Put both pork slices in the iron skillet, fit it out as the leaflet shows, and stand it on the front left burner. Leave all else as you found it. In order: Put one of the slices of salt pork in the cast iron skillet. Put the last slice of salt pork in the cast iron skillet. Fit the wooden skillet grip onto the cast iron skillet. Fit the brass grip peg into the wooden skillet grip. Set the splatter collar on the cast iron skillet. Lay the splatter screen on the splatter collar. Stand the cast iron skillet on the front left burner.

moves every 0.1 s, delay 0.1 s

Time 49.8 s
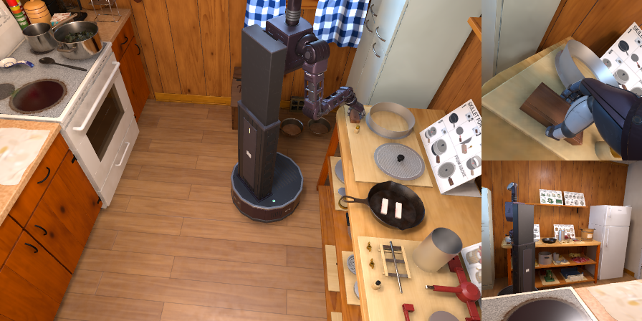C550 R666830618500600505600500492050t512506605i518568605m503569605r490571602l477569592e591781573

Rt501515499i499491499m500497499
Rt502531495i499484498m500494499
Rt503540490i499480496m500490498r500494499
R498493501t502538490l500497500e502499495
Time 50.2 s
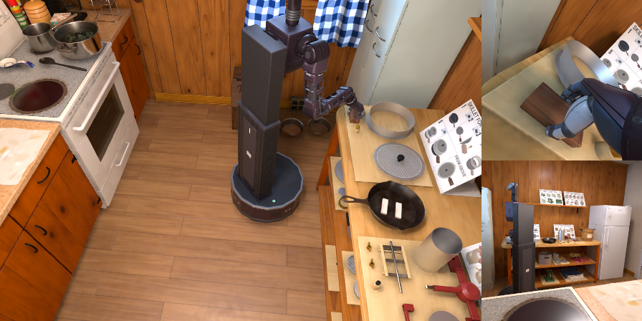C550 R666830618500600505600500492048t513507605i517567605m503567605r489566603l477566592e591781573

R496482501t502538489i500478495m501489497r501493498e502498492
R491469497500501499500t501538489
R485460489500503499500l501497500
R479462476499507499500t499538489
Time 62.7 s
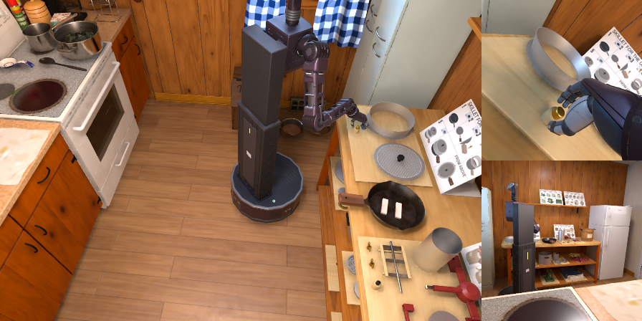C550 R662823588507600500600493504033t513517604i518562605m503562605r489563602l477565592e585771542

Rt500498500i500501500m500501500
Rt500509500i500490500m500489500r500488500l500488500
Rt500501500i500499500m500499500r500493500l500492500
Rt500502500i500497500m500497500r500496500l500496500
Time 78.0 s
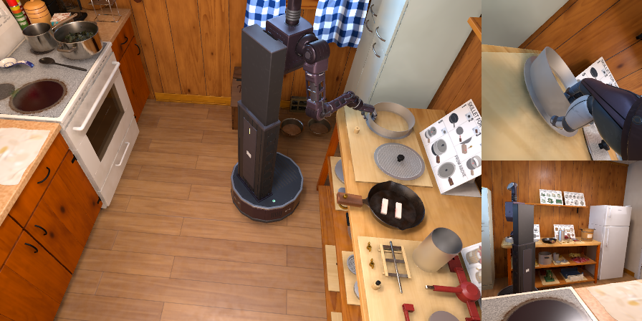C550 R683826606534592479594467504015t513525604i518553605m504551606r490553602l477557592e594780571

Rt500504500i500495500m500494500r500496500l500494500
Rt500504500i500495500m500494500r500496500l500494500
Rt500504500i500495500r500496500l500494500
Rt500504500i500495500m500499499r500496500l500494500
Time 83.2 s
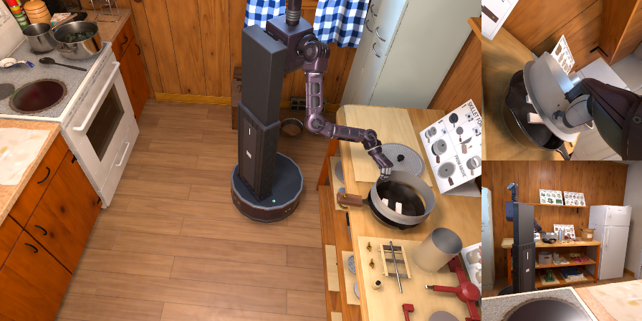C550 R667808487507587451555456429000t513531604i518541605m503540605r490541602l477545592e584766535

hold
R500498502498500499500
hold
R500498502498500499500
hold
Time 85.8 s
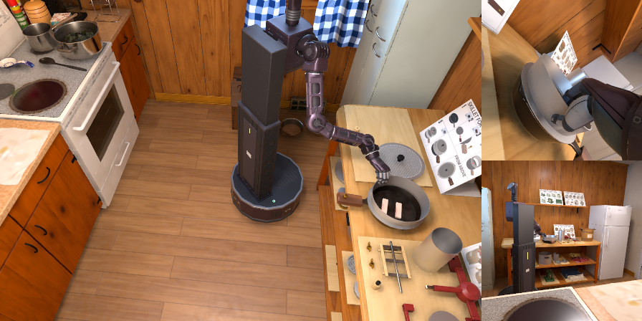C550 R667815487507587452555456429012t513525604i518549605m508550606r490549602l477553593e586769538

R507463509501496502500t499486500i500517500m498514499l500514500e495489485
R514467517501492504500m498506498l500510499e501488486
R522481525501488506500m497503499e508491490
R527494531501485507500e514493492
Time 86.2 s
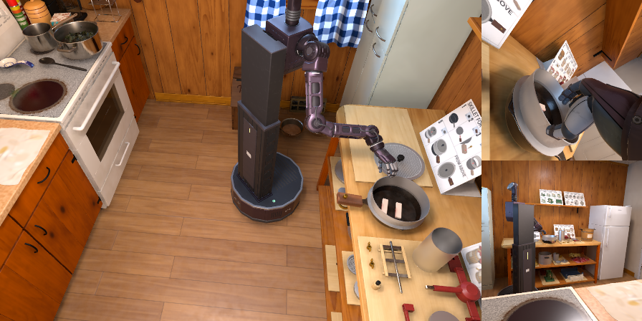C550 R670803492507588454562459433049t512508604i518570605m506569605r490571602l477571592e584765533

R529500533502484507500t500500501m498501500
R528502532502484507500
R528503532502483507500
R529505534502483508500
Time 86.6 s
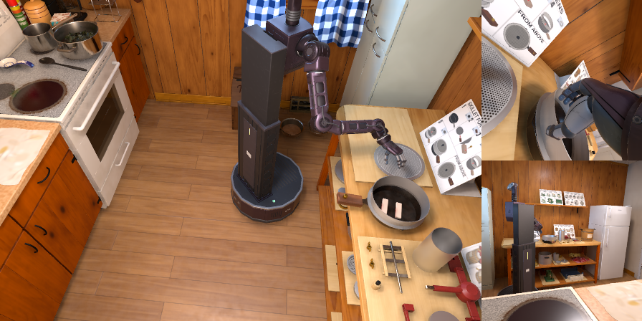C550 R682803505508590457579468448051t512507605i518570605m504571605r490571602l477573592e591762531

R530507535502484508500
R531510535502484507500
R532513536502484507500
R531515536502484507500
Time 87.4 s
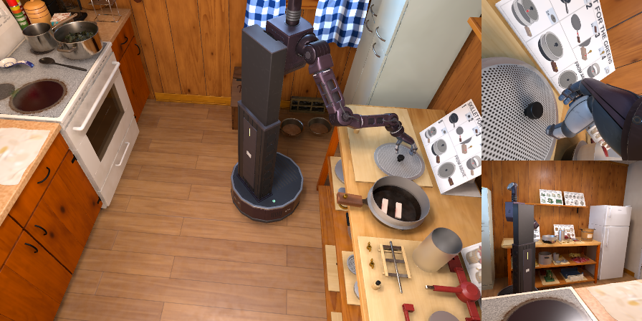C550 R706813532507593464598487485050t512508605i518570605m504571605r490571602l477573592e614760538

hold
R500500501501499500500
hold
hold
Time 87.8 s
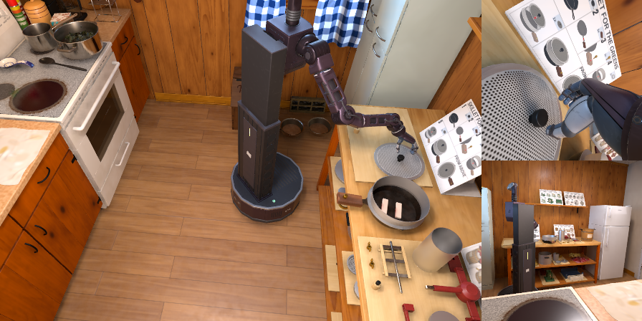C550 R708814534507593465599489489050t512508605i518570605m504571605r490571602l477573592e617760540

R499499501
R499503501
R498510501
R497517501
R497521502
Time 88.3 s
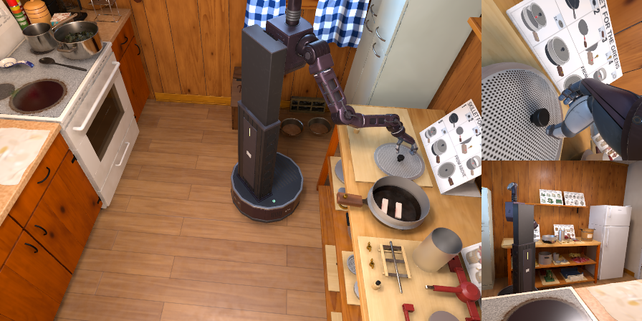C550 R708816534507593465599489488050t512508605i518570605m504571605r490571602l477573592e617760541

R497521502
R498516502
R498510501
hold
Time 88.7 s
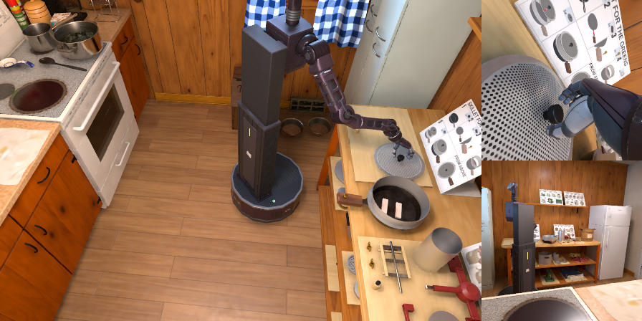C550 R707824534507593465599489489050t512508605i518570605m504571605r490571602l477573592e617763545

hold
hold
hold
Rt500505500i500494500m500494500r500494500l500494500
Rt500511500i500488500m500488500r500488500l500488500
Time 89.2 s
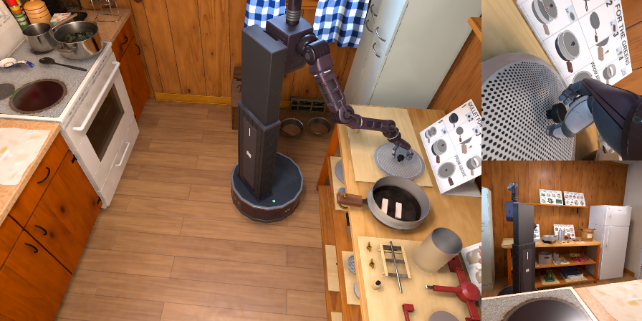C550 R706825534507593465599489488050t512508605i518570605m504570605r490571602l477573592e617763545

Ri500488500m500488500r500488500l499488500
Rt500511500i500493500m500493500r500493500l499491500
Rt500504500i500495500r500495500
Rt501504499i500498500r500495500l500495500
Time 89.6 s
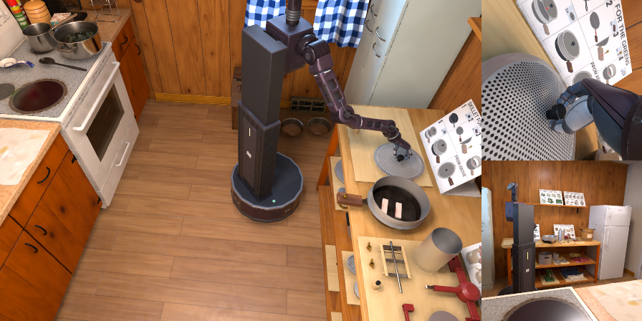C550 R707825534507593465599489488030t512517605i518559605m504560606r490559602l477560592e617763545

R500500501t501512497i499494499m500496499
Rt502520494i499490497m500494498
R499498501t501515496i499493498m500495498
R499489501t502516496i500490498m500492498r500497500l500497500e499495493
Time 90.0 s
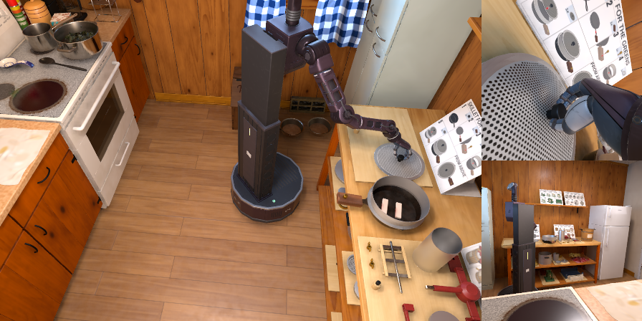C550 R707825534507593465599489489027t512519604i518558605m503560606r490554602l477556592e618763546

R500478500e498492487
R500465501499501499500t501516496i500489497l500498500e496489482
R499457501t500519495i499488497e496488480
R499453500500500500500t500521494i499488496m500492497
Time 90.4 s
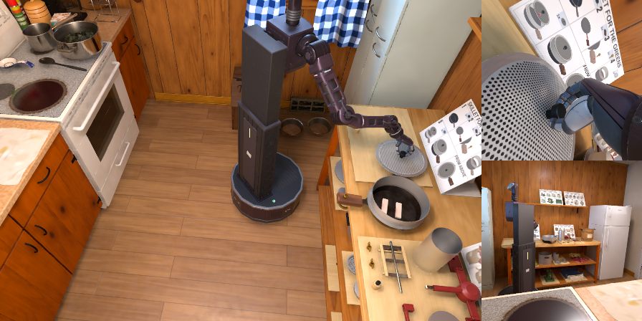C550 R707816534507593464599488488027t514519604i518558606m503559606r490552602l477553592e616760541

R498453497t500522493i499488496m500491497
R494457486500502500500
R489464474500504500500
R485477462500506500500
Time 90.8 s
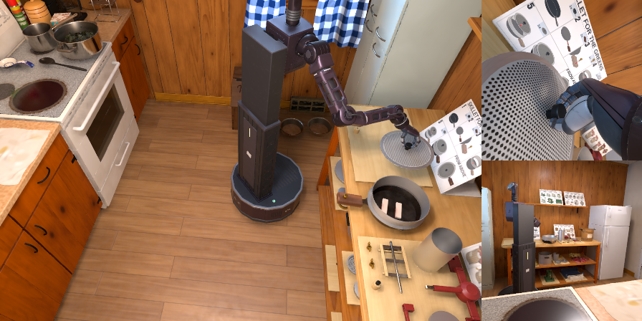C550 R705798530506593464598488486026t513520604i518557605m503559606r490552602l477553592e615754532

R482490454500507500500
R480499449500508500500
R479502448500508500500
R479503449499508501500
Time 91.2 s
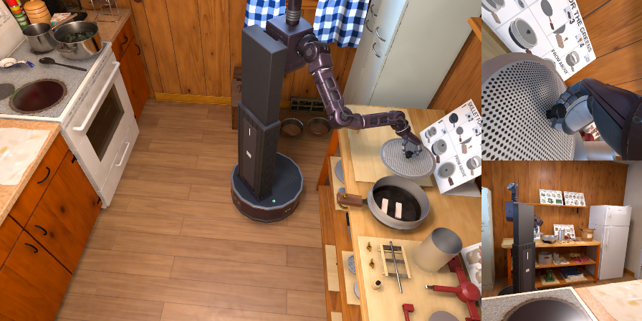C550 R698794511503593465596488476026t513520604i518557605m503559606r490552602l477553592e608749524

R480502449499508501500t500520494i499488497m501491497
R480502449500507500500
R480502449500507500500
R480503449499508500500
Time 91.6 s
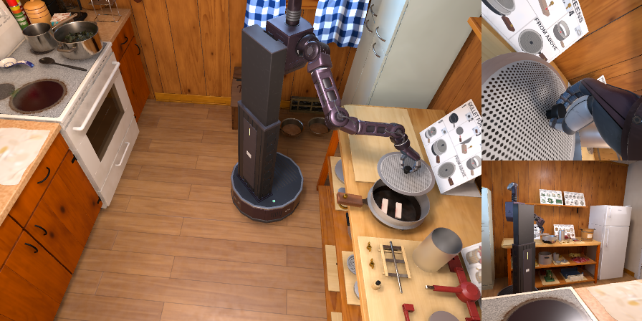C550 R690796489499594465594489467026t513520604i518558605m503559606r490552602l477553592e603746520

R481502450499508500500t499519495i500489497m501492497
R482501456499507500500t499518495
R484501462499506500500
R488500472499504500500t500518495i499490497
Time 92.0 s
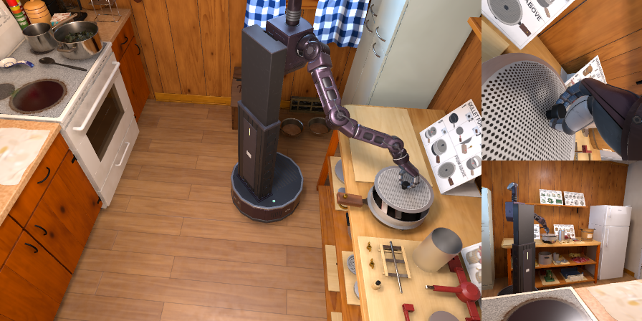C550 R683797469495594465590489457027t512519604i518557605m504559606r490552602l477553592e602743518

R492500481500503500500
R496498491
R499498499499501500500t501519494i499489497
hold
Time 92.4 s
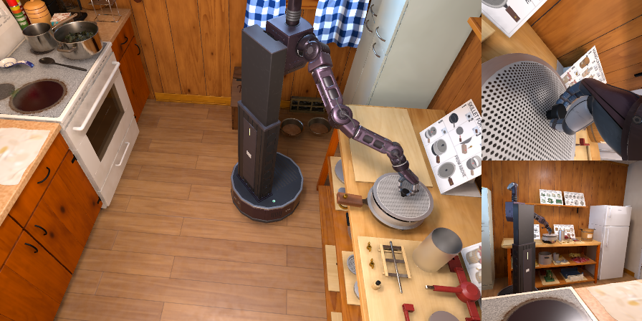C550 R680798461494594465588489454027t512519604i518557605m504559606r490552602l477553592e605741518

Rt501520494m500491497
Rt501522494i500488497
hold
Rt502522494
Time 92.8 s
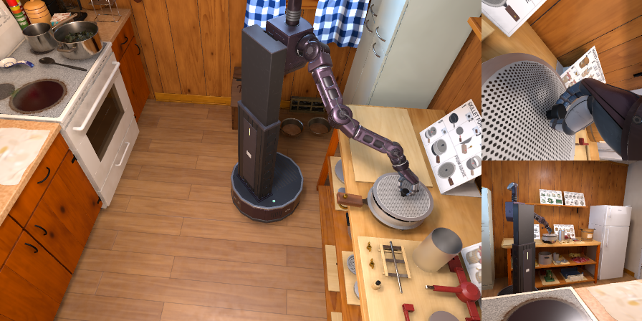C550 R680798461493593465588489454026t512519604i518557605m504559606r490552602l477553592e605741518

R499498503t502521494
Rt502520495i499489497
Rt501519495i499490497
Rt501518495m500492497
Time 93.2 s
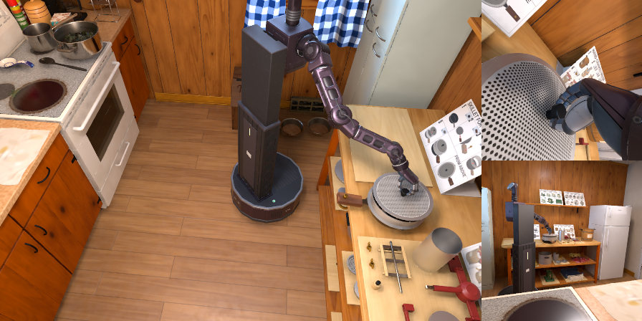C550 R680798461493593465588489453026t512519605i519557605m504559606r490552602l477553592e604741518

R500499502t501517495
R500502503i499491497
R499507503501500500500t501518495i499490497
R499510503t501521494i499489497m501492497
R499509503t501522494m501491497
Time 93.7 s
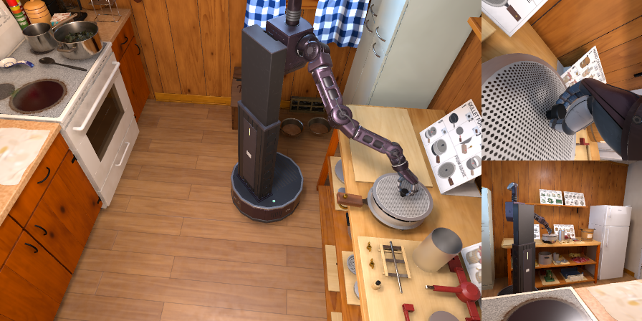C550 R680799462493594465588489453027t512519604i518557605m503559605r490552602l477553592e605742518

R500506503i499488497
R499505502
R499503502
R500501502
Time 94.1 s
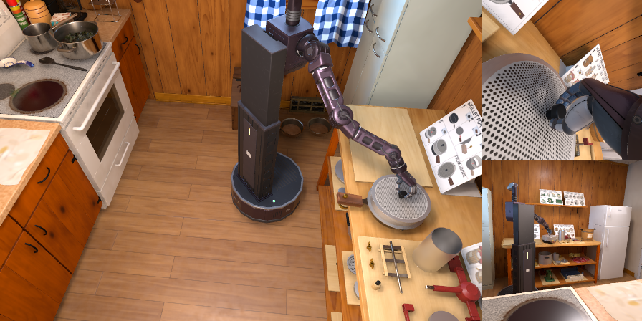C550 R680803462493594466588489453026t512519604i518557605m504559606r490552602l477553592e607743520

Rt502520494i499489496m500492497
hold
hold
Rt501510498i500495499m500496499
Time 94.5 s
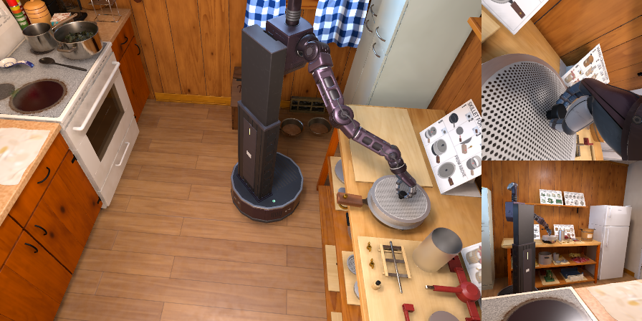C550 R680804462493594466588489453027t512519604i518557605m504559605r490552602l477553592e607743520

R499499501500500499500t500500501i500500501m501500500
R499498502t500498500i500502500m500502500r500502500l500502500
R499496502t500496500i500504500m500504500r500505500l500505500
R499486502t500491499i500511499m500510499r500517500l499515500
R499475503t500489500i500512500m500511500r500515500l500515500e491487489
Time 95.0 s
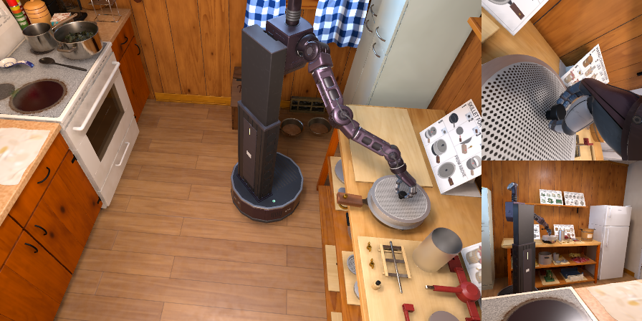C550 R680803462494594466588489453033t512516605i518560605m504562606r490555602l477556592e606743520

R500465509504501500500t501493500m500508500e487483487
R501462518509502499500i500504500m500503500r500506500l501505500
R501472528513503499500r500504500l500503500
R502485534516504499500t500501500l500503500
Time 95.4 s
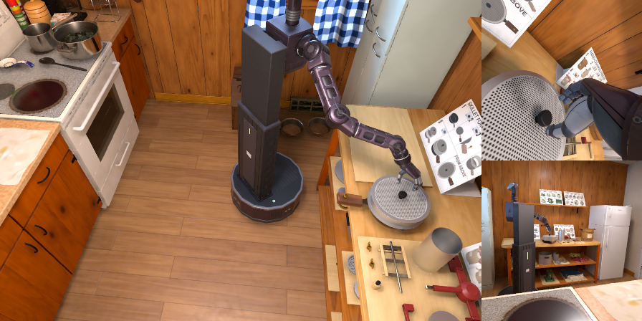C550 R680789467495596474587491451051t513507605i518571605m504571605r490569603l477570592e601738515

R503495537518504498500
R503497537519504498500
R502498537519504498500
R502498538519505498500
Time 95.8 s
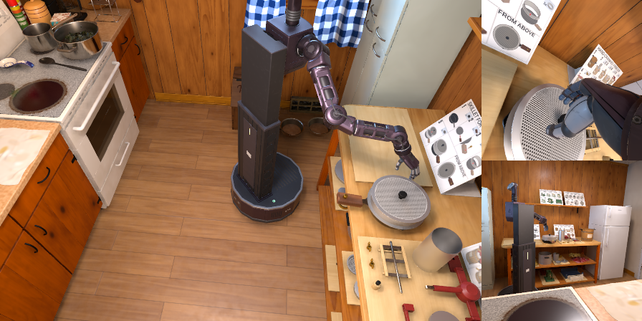C550 R681787482496600499584503445050t513508605i518571605m504571605r490571602l477573592e598739515

R502498538519504498500
R502498538519504498500
R502498537519504498500
R502499536519505498500e500508505
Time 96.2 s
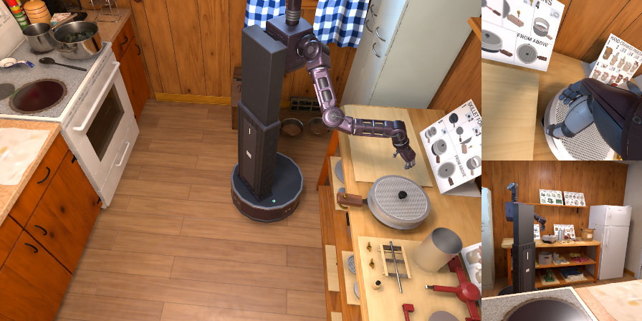C550 R682786498499597525580516443050t513508605i518571605m504571605r490571602l477573592e597743517

R502499537519504498500e499505503
R502498538518504498500e497502501
R502499537518504498500e497505502
R502499537519504498500
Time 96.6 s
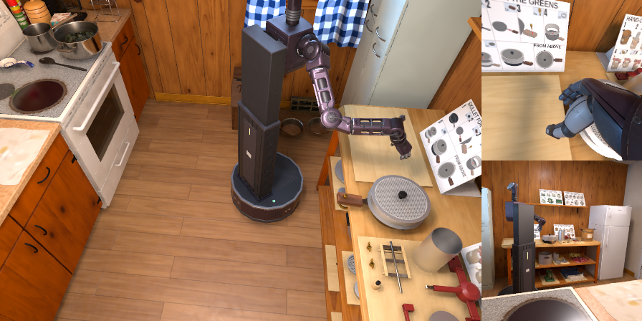C550 R682786514504587550577529444050t513508605i518571605m504571605r490571602l477573592e596745518

R502499537519504498500
R502500537519505498500
R502500538519505498500
R502500538519504498500
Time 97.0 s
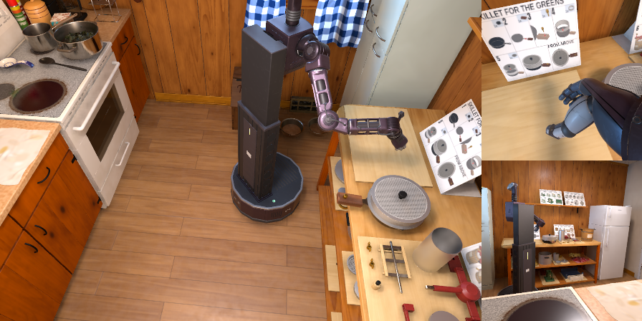C550 R683785529510570571575542448050t513508605i518571605m504571605r490571602l477573592e595751521

R502500538518504498500
R502500538518504498500
R501500538518504498500
R501500535517504498500
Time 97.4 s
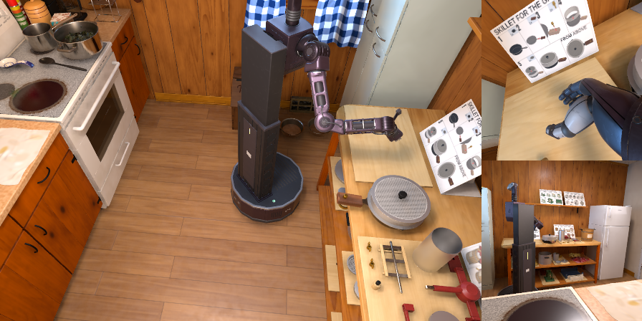C550 R684784545516549586573552456050t513508605i518571605m504571605r490571602l477573592e593759528

R501500530515503498500
R501500523511503499500
R501499513506501499500
R500500505
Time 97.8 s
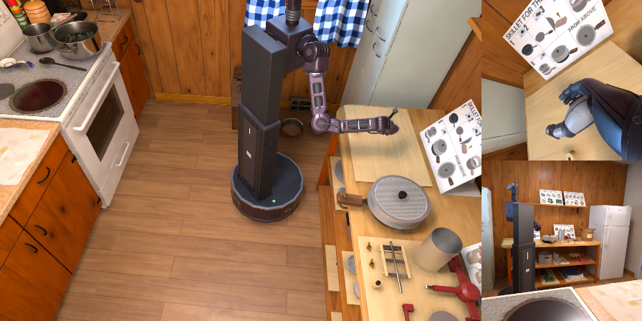C550 R685784556521532592572559463050t513508605i518571605m504571605r490571602l477573592e591765535

R500500501500500500500
hold
hold
hold
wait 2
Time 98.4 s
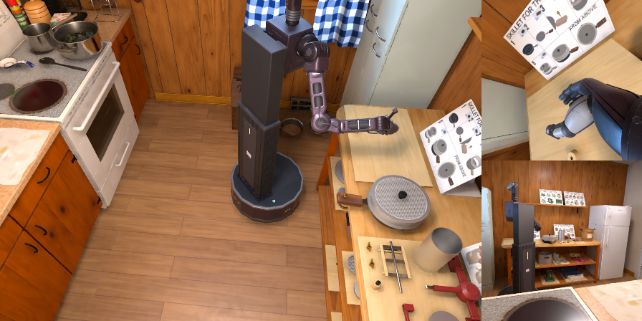C550 R685784557521531593572559464050t513508605i518571605m504571605r490571602l477573592e591766535

R500500500
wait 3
Rt504502500i500503500
Rt526516499i501513498m500510501r499504500
Rt543536488i503533490m499530499r499514500l498505498
